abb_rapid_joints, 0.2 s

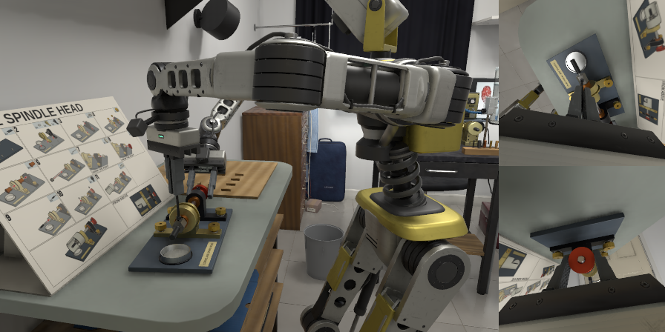R joints 102 50 -129 106 -35 22 109, 452 -99 924, 17 74 -65, -98 21 -2, 43. L joints 99 25 -96 83 -82 88 97, 494 93 1004, 0 0 -100, 62 -78 0, 4. Torso joints 423. Base. Camera 434 789 1229, -12 -96 -26, -99 13 -2
T_ROB_R: MoveAbsJ [102.0,49.6,-129.0,105.6,-34.8,21.6,109.1], vmax, fine, tool0;
T_ROB_R: g_MoveTo 42.9;
T_ROB_L: MoveAbsJ [98.9,24.5,-96.3,83.3,-81.7,88.4,96.6], vmax, fine, tool0;
T_ROB_L: g_MoveTo 4.3;
Set_torso [423.3];
Set_base [0.0,0.0,0.0];

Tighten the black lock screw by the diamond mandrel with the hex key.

T_ROB_R: g_MoveTo 33.0;
T_ROB_L: MoveAbsJ [97.7,24.4,-94.9,83.1,-82.9,89.3,66.7], vmax, fine, tool0;
T_ROB_L: g_MoveTo 0.2;
